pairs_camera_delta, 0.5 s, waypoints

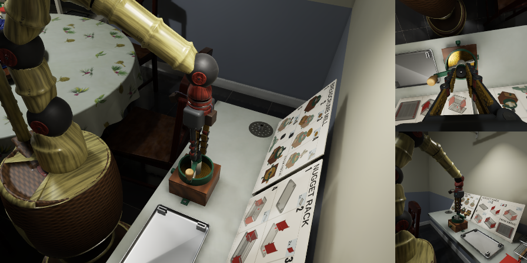R -3 59 927, -5 75 66, 49 -56 67, 25. Base. Camera 1682, 5 -75 -66

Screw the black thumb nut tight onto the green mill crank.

position x=+2 y=+0 z=-1 rotation rx=-2.6 ry=+47.6 rz=+41.2 grip=-8 | base forward=-1 left=+1 turn_left=+0.0
